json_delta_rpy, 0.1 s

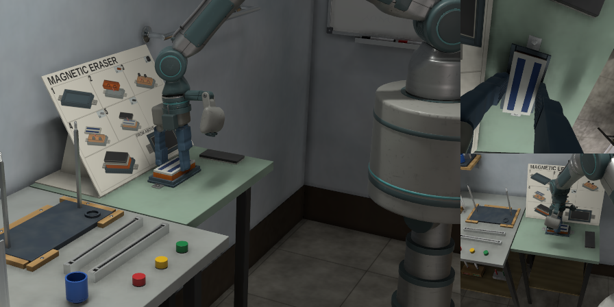R 377 509 36, -11 -5 -99, -92 -36 12, 50. Camera -1017 1556 691, 71 -61 -34, -65 -76 2

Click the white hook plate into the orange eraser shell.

{"arm": {"grip": 0.45}}
